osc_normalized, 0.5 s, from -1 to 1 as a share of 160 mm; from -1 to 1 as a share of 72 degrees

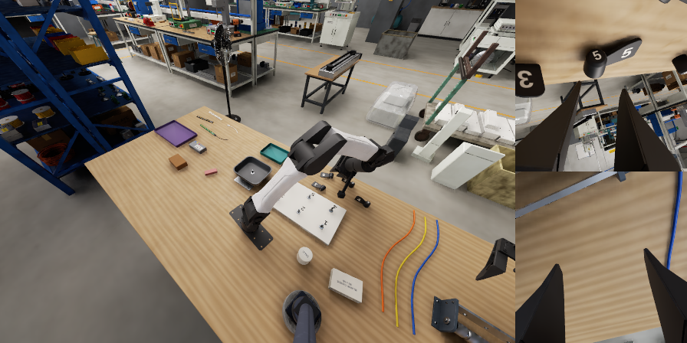R 399 -294 967, -2 0 -100, 0 100 0, 75. L 504 223 898, 41 55 -73, -40 82 40, 36. Camera -109 60 1494, 44 50 -75, 76 -65 0

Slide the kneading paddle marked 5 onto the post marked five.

[0.000, 0.001, 0.000, 0.000, 0.000, 0.000, -1.00, -0.001, 0.010, -0.029, 0.000, 0.000, 0.000, 0.15]
